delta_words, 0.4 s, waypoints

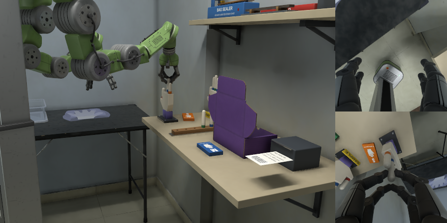R 9 221 1571, 1 91 41, -100 -1 5, 8, tips 19 -11 145, 18 13 145, -18 3 146, -18 -5 145. L -357 283 1696, 9 99 5, 96 -7 -27, 126, tips 18 74 147, 18 -74 147, -18 -74 147, -18 74 147. Base. Camera 430, 0 24 97, 100 -1 0

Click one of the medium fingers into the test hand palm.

R down 6 tipright 1 close 8t500533479i499453463m500455459r500544461 L right 0 B500500500
